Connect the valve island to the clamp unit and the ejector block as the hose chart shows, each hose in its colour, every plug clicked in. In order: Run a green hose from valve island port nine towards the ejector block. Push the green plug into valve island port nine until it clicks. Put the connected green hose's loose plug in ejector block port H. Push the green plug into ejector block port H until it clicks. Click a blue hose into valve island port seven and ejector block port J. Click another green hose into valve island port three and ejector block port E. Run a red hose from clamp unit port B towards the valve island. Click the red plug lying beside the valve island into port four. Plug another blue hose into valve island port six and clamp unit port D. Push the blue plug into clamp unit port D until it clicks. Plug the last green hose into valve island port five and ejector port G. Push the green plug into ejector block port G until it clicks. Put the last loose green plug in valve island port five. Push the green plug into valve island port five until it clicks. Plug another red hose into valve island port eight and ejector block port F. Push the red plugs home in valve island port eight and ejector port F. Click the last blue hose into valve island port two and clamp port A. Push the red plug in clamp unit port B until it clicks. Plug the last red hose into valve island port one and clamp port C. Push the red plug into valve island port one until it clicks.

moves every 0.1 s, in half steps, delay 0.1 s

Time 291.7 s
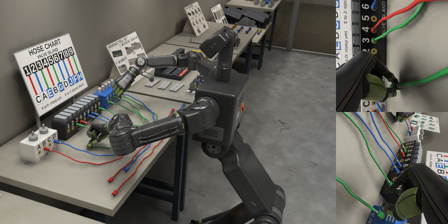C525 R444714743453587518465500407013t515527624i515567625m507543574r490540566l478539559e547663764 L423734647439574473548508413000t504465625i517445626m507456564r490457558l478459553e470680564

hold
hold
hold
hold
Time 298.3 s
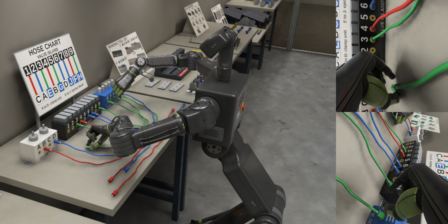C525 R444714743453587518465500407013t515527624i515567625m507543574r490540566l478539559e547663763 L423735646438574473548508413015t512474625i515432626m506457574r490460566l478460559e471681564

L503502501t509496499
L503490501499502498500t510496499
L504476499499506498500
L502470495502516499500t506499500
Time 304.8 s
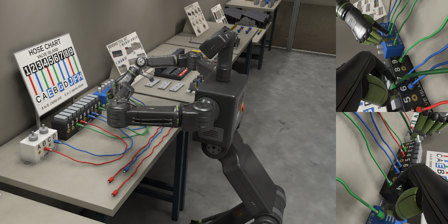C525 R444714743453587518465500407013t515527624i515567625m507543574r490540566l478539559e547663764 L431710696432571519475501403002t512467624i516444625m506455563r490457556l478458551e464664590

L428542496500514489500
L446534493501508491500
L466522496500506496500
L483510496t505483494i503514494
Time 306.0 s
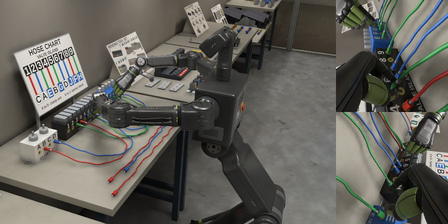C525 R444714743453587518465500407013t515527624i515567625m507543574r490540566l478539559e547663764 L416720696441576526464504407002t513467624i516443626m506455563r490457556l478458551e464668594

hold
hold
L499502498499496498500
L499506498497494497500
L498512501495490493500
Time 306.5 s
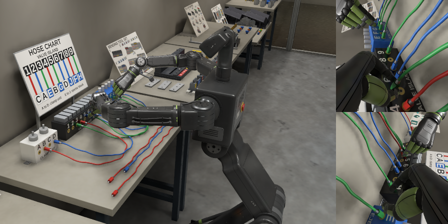C525 R444714743453587518465500407013t515527624i515567625m507543574r490540566l478539559e547663764 L416721696441577524466504406002t513467624i516443626m506455563r490457556l478458551e464668595

L496518501497488493500
L496522501498492494500
L498520501499496496500t501492498
L496510500
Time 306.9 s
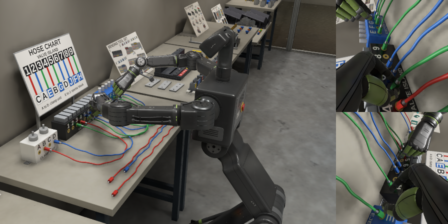C525 R444714743453587518465500407013t515527624i515567625m507543574r490540566l478539559e547663764 L415725697444580519472503404002t513467624i516443626m506455563r490457556l478458551e465669598

L494500500
L492496501
L492498501
L492498501
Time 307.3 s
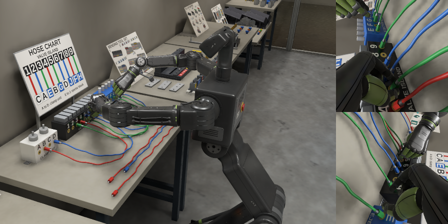C525 R444714743453587518465500406013t515527624i515567625m507543574r490540566l478539559e547663764 L413726697444581518472503404002t512467624i516443626m506455563r490457556l478458551e465671600

L491496499
Lt502489497i502510496
Lt501487496i502512495
Lt501485496i502514495
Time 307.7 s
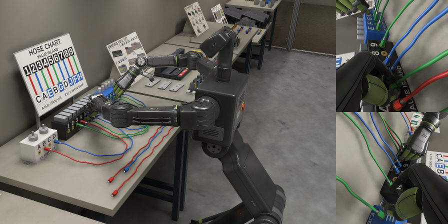C525 R444714743453587518465500407013t515527624i515567625m507543574r490540566l478539559e547663764 L412726697444581518472503404002t513467624i516443625m506455563r490457556l478458551e465671601

Lt501483495i502515494
Lt502479493i503519492
L496496500t503476491i504522490
L494494502t503475490i504523489
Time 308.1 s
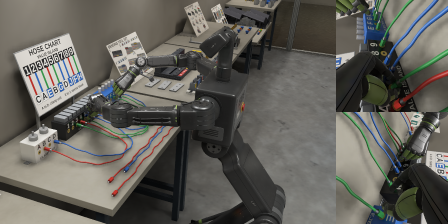C525 R444714743453587518465500406013t515527624i515567625m507543574r490540566l478539559e547663764 L412726697444581518472503404002t512467624i516444625m506455563r490457556l478458551e465672601

L493494503
L490494502
L490494502
L492496501
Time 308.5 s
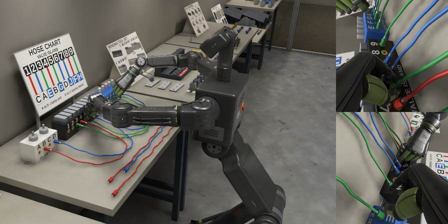C525 R444714743453587518465500406013t515527624i515567625m507543574r490540566l478539559e547663763 L411726698444581518472503404001t513466624i519445625m506455563r490457556l478458551e466672602

hold
hold
L494498502
L498500505
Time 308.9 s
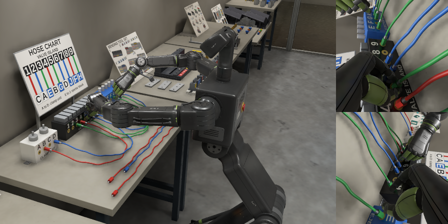C525 R444714743453587518465500407013t515527624i515567625m507543574r490540566l478539559e547663763 L411726698444581518472503404001t513466624i519445625m506455563r490457556l478458551e466672603

L493500505
L491498504
hold
Lt506475490i501520491
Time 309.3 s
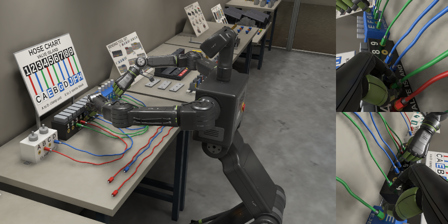C525 R444714743453587518465500407013t515527624i515567625m507543574r490540566l478539559e547663763 L411726698444581518472503404001t511467624i519446624m506455563r490457556l478458551e466672604

hold
hold
Lt503487496i500510496
L497498499t499500500i500500499e499494503
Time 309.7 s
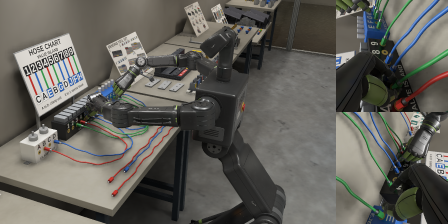C525 R444714743453587518465500407013t515527624i515567625m507543574r490540566l478539559e547663763 L411726699444581518472503404001t512467624i519446625m506455563r490457556l478458551e466672604

L499498498t499502500i500498500
L500498496t499503500i500496500
L504496494t501504500i499493501m500501503r500501502l500501501
L510496492t502504500i498491501m500500506r500503503l501503503
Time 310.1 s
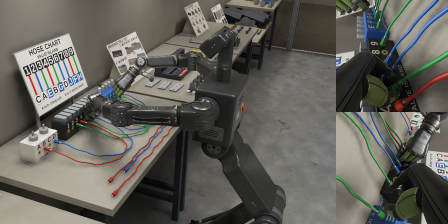C525 R444714743453587518465500407013t515527624i515567625m507543574r490540566l478539559e547664764 L411726699444581518472503404006t511470624i519443625m506455563r490457556l478458551e465671603

L517498489500510496500t503502500i497494500m500500506r500502506l500501504
L524502484499518492500t503499500i498497500m500500506r500501504l500501503
L526504484i498498500m500501505r500500503l501501506
L523502487499504498500r500500502
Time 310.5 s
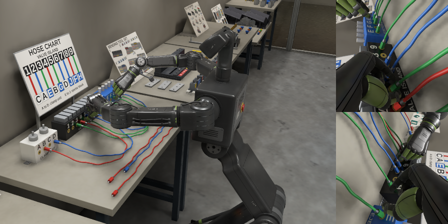C525 R444714743453587518464500407013t515527624i515567625m507543574r490540566l478539559e547664764 L414727697448583522465503406011t514472624i516435625m506456570r490460561l478460555e465673599

L514500492m500500502r500500502
L507498495m500500502r500500502
Lr500500502
Lr500500502
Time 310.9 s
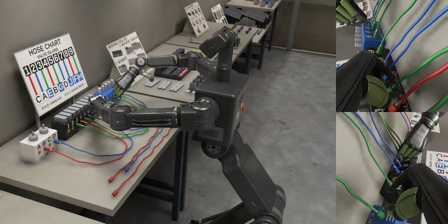C525 R444714743453587518465500407013t515527624i515567625m507543574r490540566l478539559e547664764 L416727696448583522465503406011t515472624i515434625m506457574r490460565l479461559e465672598

hold
hold
hold
L503496497
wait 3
L502496495
Lt500496500i500505500
L500496496
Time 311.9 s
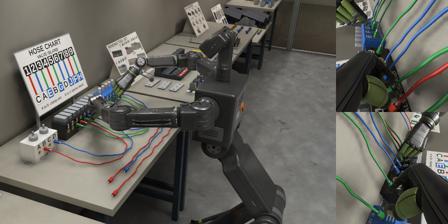C525 R444714743453587518465500406013t515527624i515567625m507543574r490540566l478539559e547664764 L417727695448583522465503406010t515471624i515435625m506457574r490460565l479461559e465672597

Lt500496500i501505500
Lt500496500i501505500
Li501505500
Lt500496500i500505500
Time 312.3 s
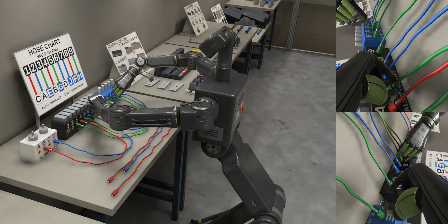C525 R444714743453587518465500407013t515527624i515567625m507543574r490540566l478539559e547664764 L416727695448583522465503406001t515466624i516442626m506457574r490460565l479461559e465672597

Lt500496500i500505500
Lt500498500i501505500
Lt500495498i501507497
Lt502481493i504519492m500500497r500500498l500499498
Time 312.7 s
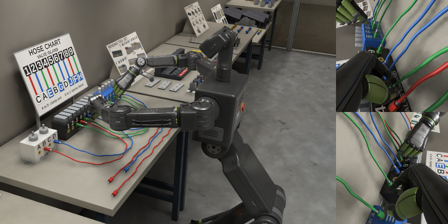C525 R444714743453587518465500407013t515527624i515567625m507543574r490540566l478539559e547664764 L416727695448583522465503406000t515465625i516445626m506457574r490460565l479461559e465672597

Lt503471488i505528486r500500497l500500497
Lt503469487i503530485m500500497
Li499528485m500500497r500500497l501500497
L496494501m500500497r500500497
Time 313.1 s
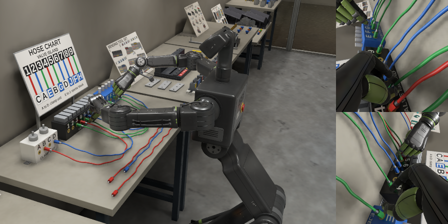C525 R444714743453587518465500406013t515527624i515567625m507543574r490540566l478539559e547664764 L417727695449583522465503406000t513463624i518447626m506457571r490460562l479461556e465672597

L491492504i505529484m500500497l501499498
L486490503m500500497r500500497l500500498
L481490501
L481494501m500500497r500499497l500500498
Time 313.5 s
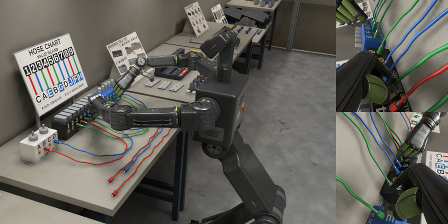C525 R445714743453587518465500406013t515527624i515567625m507543574r490540566l478539559e547664763 L416726695449583522464503407000t513463624i517447625m506457567r491460559l479461553e465673598

L483496500
hold
Lt505470486m500499498r499499499l500499499
hold
L484498502
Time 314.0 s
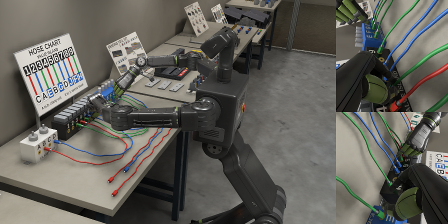C525 R444714743453587518465500407013t515527624i515567625m507543574r490540566l478539559e546664763 L416726695450584522464503407000t513464624i517447625m506456564r490459557l479460552e465673599

L484500504m500499499r500499499l500499499
L481498505
L480496503
L481494501
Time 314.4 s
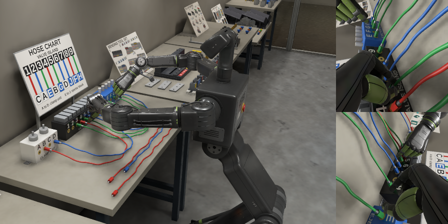C525 R444714743453587518465500407013t515527624i515567625m507543574r490540566l478539559e546664763 L416727696450584522464503407000t514464624i517447625m506455563r490458556l478459551e465674600

L478492500
L478494498
hold
L486496497
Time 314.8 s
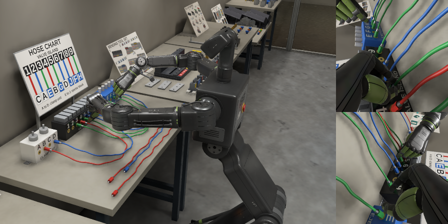C525 R445714743453587518464500407013t515527624i515567625m507543574r490540566l478539559e546664763 L415727696450584522464503407000t514464624i517447625m506455563r490458556l478459551e465674601

L496496495
L502496495
L507498495
hold
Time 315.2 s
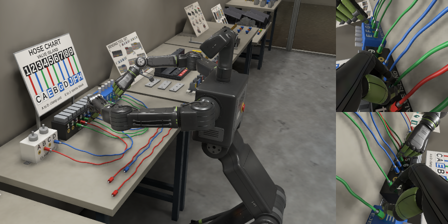C525 R444714743454587518465500406013t515527624i515567625m507543574r490540566l478539559e547664763 L416727696449583522465503406000t514464624i516447625m506455563r490458556l478459551e465673599

hold
L505496496
hold
R506498498501502502500 Lt504473488i505525487m500500501r500499501l500500501
